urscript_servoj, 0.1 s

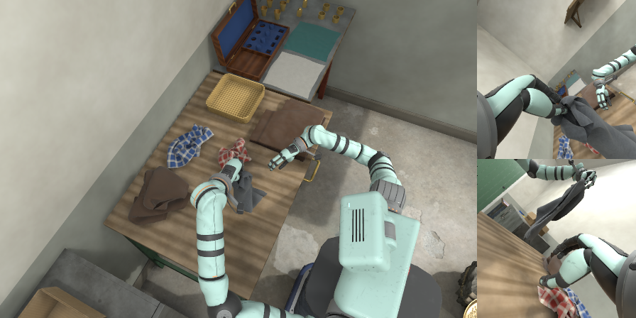R joints 10 53 12 111 132 -63 -38, 473 -276 931, 36 57 -74, 39 63 67, 49, tips 13 9 104, 17 70 105, 4 70 105. L joints 108 40 -44 76 138 -78 2, 515 -63 1232, 3 -42 -91, -7 90 -42, 0, tips 13 -30 105, 18 -43 106, 2 -41 105. Torso joints 186. Base. Camera 256 355 2148, 26 -43 -86, -89 -45 -5
servoj([0.1747, 0.9213, 0.2126, 1.9404, 2.3079, -1.1016, -0.6627]) # right
rq_move(101) # right
set_thumb([0.013, 0.009, 0.104]) # right
set_index([0.017, 0.070, 0.105]) # right
set_middle([0.004, 0.070, 0.105]) # right
servoj([1.8772, 0.7044, -0.7659, 1.3198, 2.4098, -1.3551, 0.0285]) # left
rq_move(255) # left
set_thumb([0.013, -0.030, 0.105]) # left
set_index([0.018, -0.043, 0.106]) # left
set_middle([0.002, -0.041, 0.105]) # left
set_torso([0.186])
set_base([0.000, 0.000, 0.0000])

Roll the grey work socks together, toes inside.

rq_move(100) # right
set_middle([0.004, 0.069, 0.105]) # right
set_thumb([0.018, -0.067, 0.085]) # left
set_index([0.015, -0.018, 0.092]) # left
set_middle([0.004, -0.032, 0.099]) # left
